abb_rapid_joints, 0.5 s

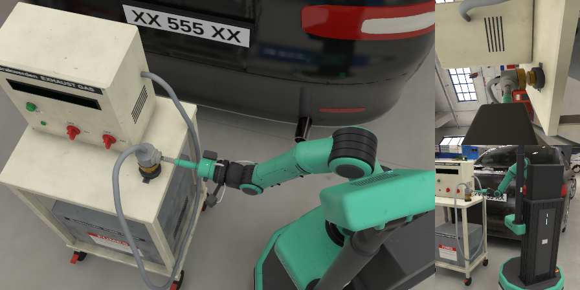R joints -46 0 16 130 0 -57 90, 442 399 895, 69 72 1, 1 0 -100, 0. Torso joints 397. Camera -173 496 2007, 44 -21 -87, -48 -88 -3
MoveAbsJ [-46.1,0.0,16.4,130.2,0.0,-56.9,89.8], vmax, fine, tool0;
g_MoveTo 0.0;
Set_torso [396.5];

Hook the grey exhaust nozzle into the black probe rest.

MoveAbsJ [-46.3,0.8,17.1,130.2,0.2,-58.7,90.4], vmax, fine, tool0;
Set_torso [399.1];
